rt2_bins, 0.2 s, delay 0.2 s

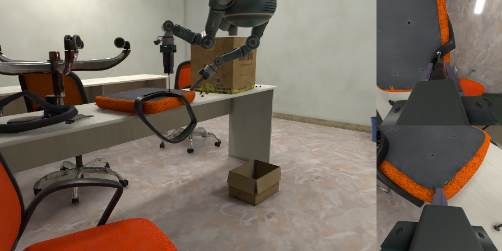R 305 131 832, 46 53 -71, 76 -65 0, 0. L 241 354 956, 0 1 -100, -97 -24 0, 30. Camera -1031 1351 1075, 72 -64 -25, -67 -74 -1

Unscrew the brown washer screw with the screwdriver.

0 128 128 128 128 128 128 255 127 130 128 127 128 170 254
